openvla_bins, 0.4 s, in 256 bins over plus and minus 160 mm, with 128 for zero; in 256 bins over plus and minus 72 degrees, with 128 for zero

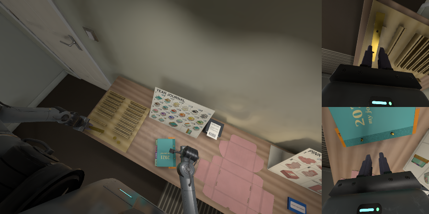R 145 324 822, -4 37 93, 1 -93 37, 24. L -539 150 906, 1 37 93, 31 -88 35, 20. Base. Head 29 68. Camera 982, 0 -37 -93

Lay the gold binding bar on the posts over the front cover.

128 128 128 128 128 128 64 128 129 131 128 128 128 115 128 128 128 128 128
